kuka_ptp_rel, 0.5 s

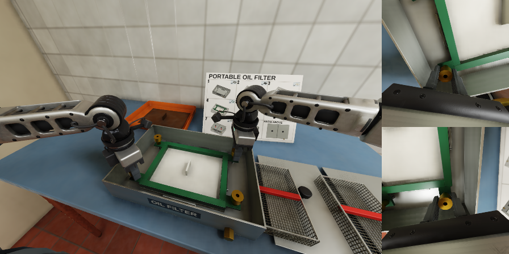R joints 96 14 -98 82 -83 85 147, 473 -21 61, 0 0 -100, 98 17 0, 29. L joints 84 79 -83 138 -90 92 -147, 292 272 62, 0 0 -100, -45 -89 0, 28. Torso joints 414. Base. Head 19 36. Camera 123 28 403, 77 26 -58, 32 -95 0

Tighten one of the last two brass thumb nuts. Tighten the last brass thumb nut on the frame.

R: PTP_REL {A1 0.25, A2 0.08, A3 -0.31, A4 0.20, A5 0.26, A6 -0.32, A7 13.42}
R: GRIP(0.2)
L: PTP_REL {A1 -0.42, A2 0.05, A3 0.69, A4 0.10, A5 0.05, A6 0.20, A7 -14.00}
L: GRIP(0.1)
